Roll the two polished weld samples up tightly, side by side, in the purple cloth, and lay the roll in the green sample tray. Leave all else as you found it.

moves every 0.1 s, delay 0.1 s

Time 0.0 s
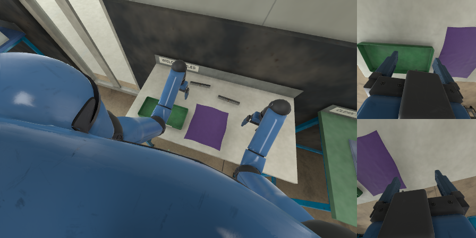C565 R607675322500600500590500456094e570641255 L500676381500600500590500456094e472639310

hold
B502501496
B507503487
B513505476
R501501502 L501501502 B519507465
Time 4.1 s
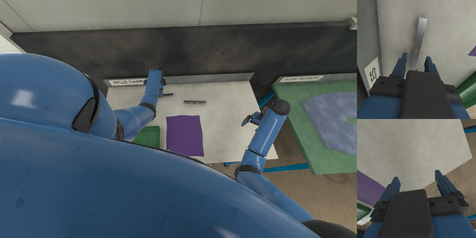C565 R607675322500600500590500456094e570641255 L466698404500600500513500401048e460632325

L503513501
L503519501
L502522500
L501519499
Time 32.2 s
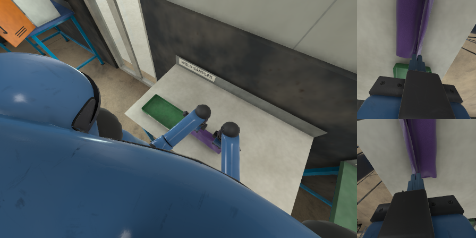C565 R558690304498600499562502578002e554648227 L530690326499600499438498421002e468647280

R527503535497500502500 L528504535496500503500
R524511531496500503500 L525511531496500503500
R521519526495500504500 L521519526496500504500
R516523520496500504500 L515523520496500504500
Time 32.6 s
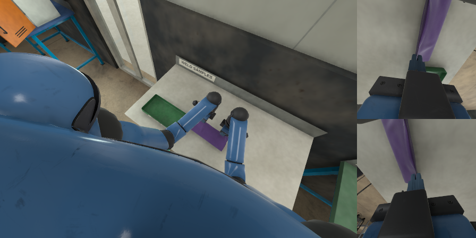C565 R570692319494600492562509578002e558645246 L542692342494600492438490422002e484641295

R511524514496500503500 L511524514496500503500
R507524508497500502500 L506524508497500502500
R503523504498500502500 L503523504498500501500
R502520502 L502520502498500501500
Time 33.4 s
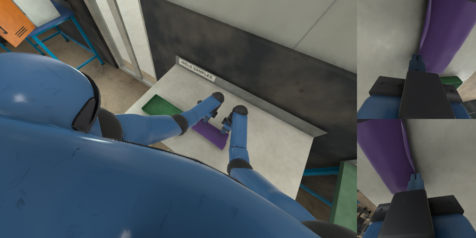C565 R576710327487598484561521577005e563640261 L548710349487598484439479423002e498630308

hold
hold
R500498500 L500499500500500500506
R500493500 L500494500
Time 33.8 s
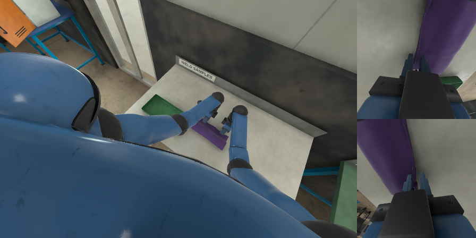C565 R576710327487598484561521577020e563640261 L548710349487598484439479423020e498630308

R500486498500500500509 L500487499500500500516
R503480490501500499500 L500481490501500499500
R507477480502500498531 L501478479503500497521
R512483467504500497500 L502485464506500495500
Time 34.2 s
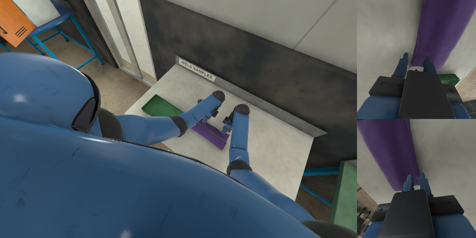C565 R577704325488598484561520577024e562641257 L548705348488598485439480423042e495633305

R516491455506500496534 L502493454508500494518
R518496450506500495500 L502497456508500494500
R518497451506500495523 L502498464506500495506
R516497458505500495500 L502499474504500497500
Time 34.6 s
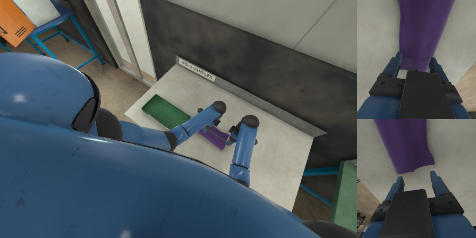C565 R583699309494600493562510578072e559647239 L549700331496600495438494422075e484642290

R513497466503500496507 L501500484502500498500
R509499476502500497500 L500500493
R506500485502500498500
R503499493 L500500500500500500500
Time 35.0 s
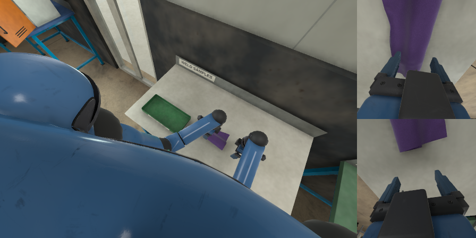C565 R589698293499600499562501578094e553648223 L549700323500600500438500422080e480645285

hold
R500500500
hold
R500500500 L500501500
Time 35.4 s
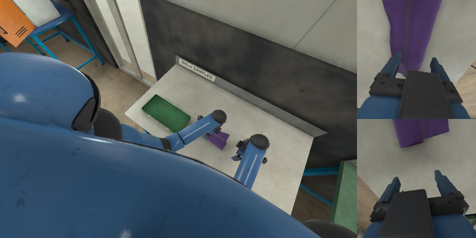C565 R590698291500600500562500578094e552648221 L549700323500600500438500422080e480645285

L501507501
L502514502500499500500
L501519502
L501521501
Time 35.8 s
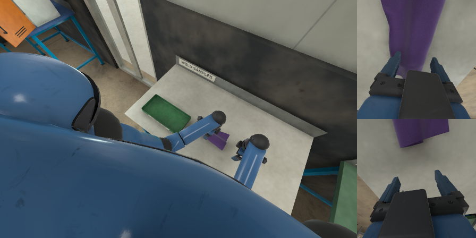C565 R590698291500600500562500578094e552648221 L550704324500600500439500421080e480644285

L500519500
L500515500
L500508500
hold
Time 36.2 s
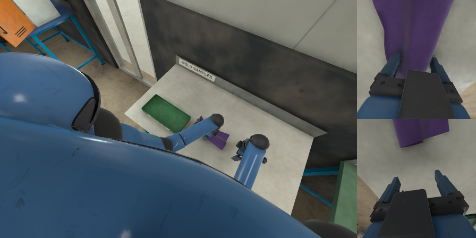C565 R590698291500600500562500578094e552648221 L550712324500600500439499421080e481644285

hold
L500500500500500500461
hold
hold
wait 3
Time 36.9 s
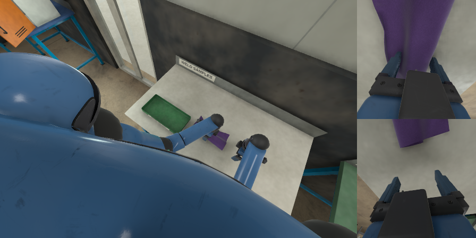C565 R590698291500600500562500578094e552648221 L550712324500600500439500421071e481644285

hold
hold
L500498500
L500493500500500500494
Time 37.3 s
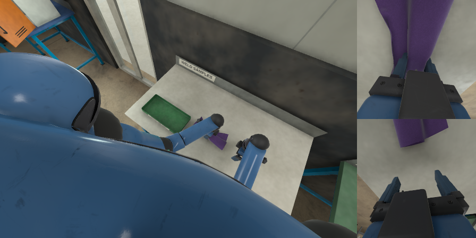C565 R590698291500600500562500578094e552648221 L550712324500600500439500421046e481644285

L500485500
L500477499
L500472499
L500468500
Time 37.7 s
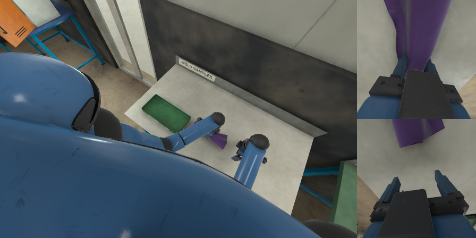C565 R590698291500600500562500578094e552648221 L550707324500600500439500421046e480644285

L500471500
L500479500
L500488500
hold
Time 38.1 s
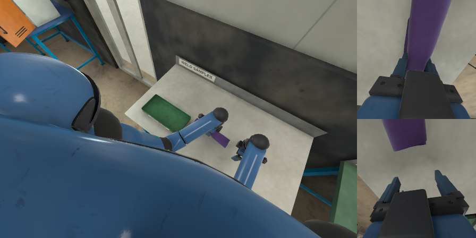C565 R590698291500600500562500578094e552648221 L550694324500600500439500421046e481644285

hold
hold
hold
hold
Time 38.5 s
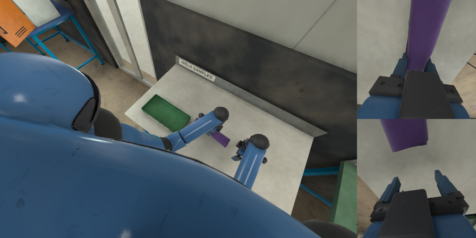C565 R590698291500600500562500578094e552648221 L550693324500600500439500421046e481644285

L493492501
L485485502
L473480503
L462478504
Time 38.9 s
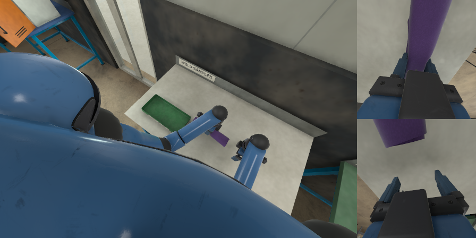C565 R590698291500600500562500578094e552648221 L547690324500600500439500421046e478645285

L452484507
L446493508
L443498508
L443499508
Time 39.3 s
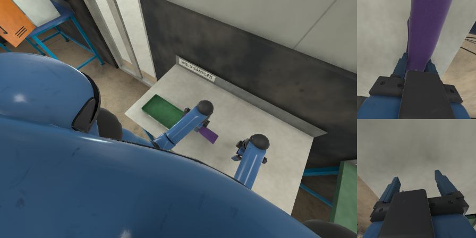C565 R590698291500600500562500578094e552648221 L527684327500600500439500421046e467648280

L443500507
L443500507500499501500
L443500508
L442499509
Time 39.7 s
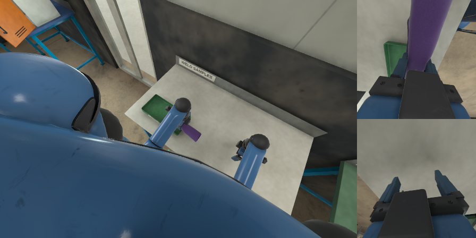C565 R590698291500600500562500578094e552648221 L502684330501600499439500421046e455648270

L442499508
L442500508
L443500509
L445502508
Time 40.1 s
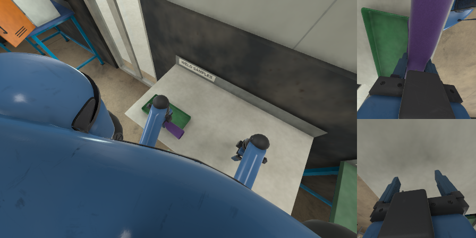C565 R590698291500600500562500578094e552648221 L476684334501600499439500421046e454648261

L453511507501499501500
L464521506
L480523503
L493519501
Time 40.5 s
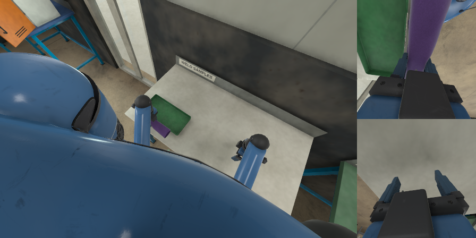C565 R590698291500600500562500578094e552648221 L456689337501600500440500420046e457647259

L499510500
hold
hold
hold
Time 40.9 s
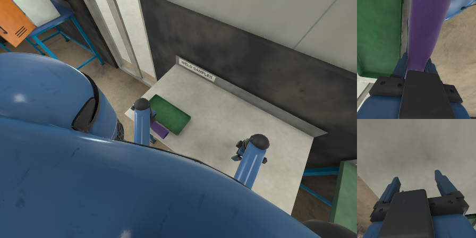C565 R590698291500600500562500578094e552648221 L454694337500600500440500420046e457647258

hold
hold
L504503506500501500500
L508506513500502500500
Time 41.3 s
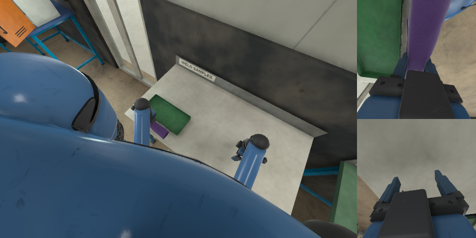C565 R590698291500600500562500578094e552648221 L454695337500600500440500420046e458647258

L512509520500503500500
L516510526500503500500
L519507527500502500500
L521504527
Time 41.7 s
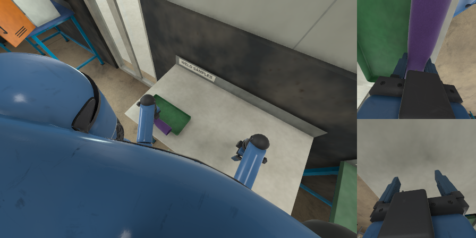C565 R590698291500600500562500578094e552648221 L460699347499600500437499423046e457648266

L521505525
L519507523
L517511519
L514514517
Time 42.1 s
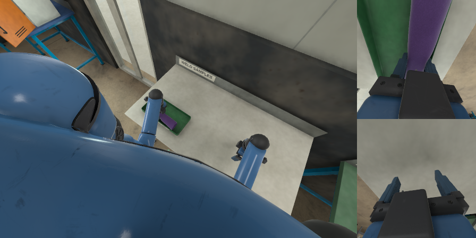C565 R590698291500600500562500578094e552648221 L469703358499600500436499423046e458648278

L512514515
L512511514
L511507513
L510505511
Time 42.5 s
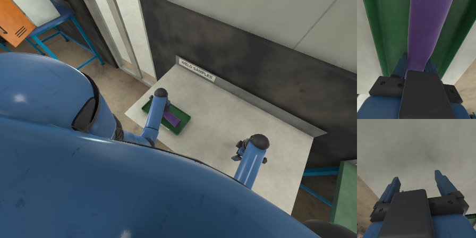C565 R590698291500600500562500578094e552648221 L474708364500600500436499423046e459647285

L509503509
L507503507500501500516
L504502504
hold
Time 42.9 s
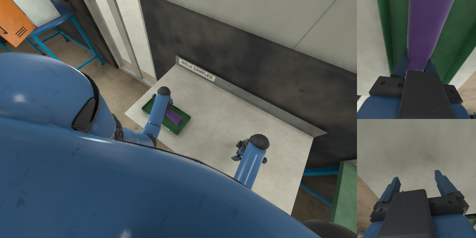C565 R590698291500600500562500578094e552648221 L478710369499600500436500423046e461646291

hold
hold
hold
hold
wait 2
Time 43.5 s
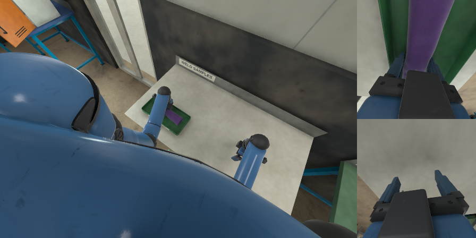C565 R590698291500600500562500578094e552648221 L478710369500600500436500423062e461646291

hold
L499500500
hold
L499499500
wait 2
L500493500
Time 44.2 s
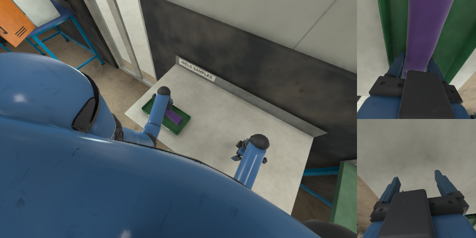C565 R590698291500600500562500578094e552648221 L478710369500600500436500423062e461646291

L500484500500500500503
L501475497
L501470491500500500511
L503473477
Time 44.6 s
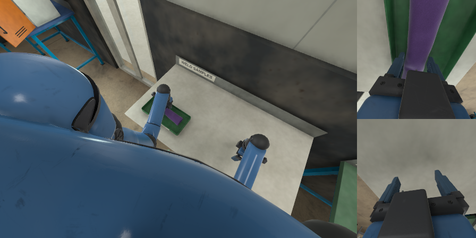C565 R590698291500600500562500578094e552648221 L478704368500600500436500423065e461646290

L505479463500500500510
L506483456
L506485455499500500508
L505487458
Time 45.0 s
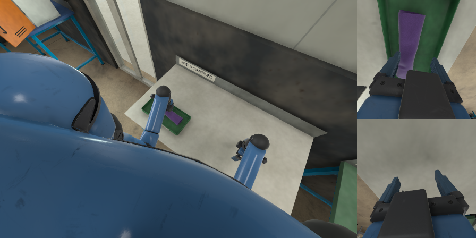C565 R590698291500600500562500578094e552648221 L479694357500600501436500423083e459648278

L504489463499500500503
L504492473
L503495483
L501497492
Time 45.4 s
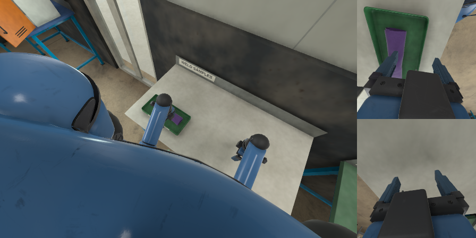C565 R590698291500600500562500578094e552648221 L482688339499600500436500423094e455648266

L500499497
hold
hold
hold
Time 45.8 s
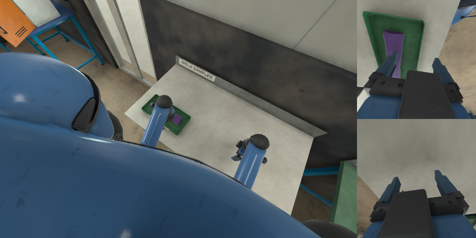C565 R590698291500600500562500578094e552648221 L482688336500600500436500423094e454648264

hold
hold
hold
hold
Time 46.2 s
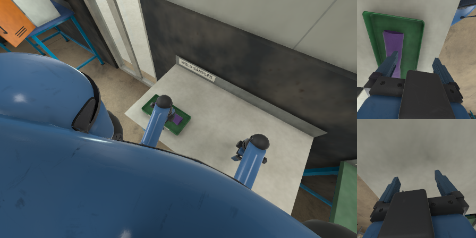C565 R590698291500600500562500578094e552648221 L482688336500600500436500423094e454648264

hold
hold
hold
hold
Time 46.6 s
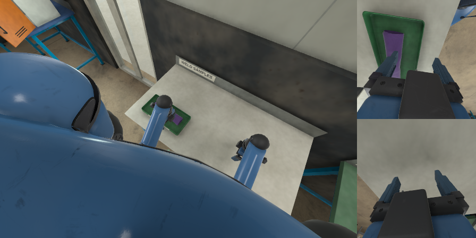C565 R590698291500600500562500578094e552648221 L482688336500600500436500423094e454648264

done
